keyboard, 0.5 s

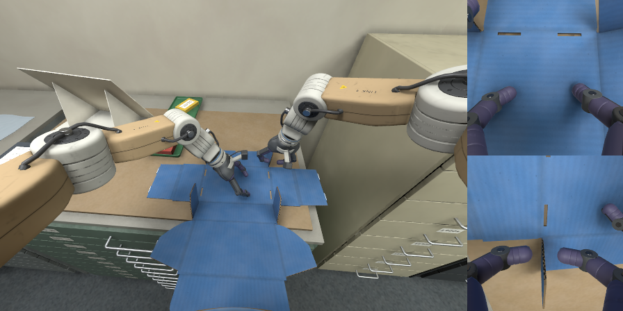R 136 488 435, -13 96 23, -99 -14 5, 25, tips 0 -21 130, 0 20 130. L 42 522 370, 58 82 1, 2 0 -100, 63, tips 0 39 146, 0 -41 146. Base. Head 0 46. Camera 552, 0 72 69, 100 0 0

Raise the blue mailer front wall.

R> f1 w3 z2 L> z7
